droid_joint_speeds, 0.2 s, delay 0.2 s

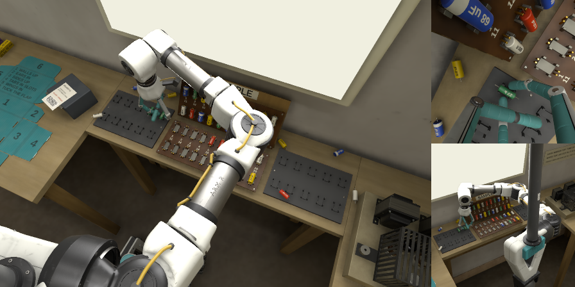R joints 90 21 -81 83 -103 94 69, 604 7 19, 10 -1 -99, -98 15 -10, 46, tips 0 53 154, 15 8 200, -15 9 199. Torso joints 247. Base. Camera 95 -335 873, 45 13 -88, 24 -97 -2

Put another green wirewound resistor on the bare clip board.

[0.00, 0.00, 0.00, 0.00, 0.00, 0.00, 0.00, 0.79, 0.000, 0.000, 0.000, -0.032, -0.016, 0.000, 0.027, -0.014, -0.003, 0.000, 0.000, 0.000, 0.00]
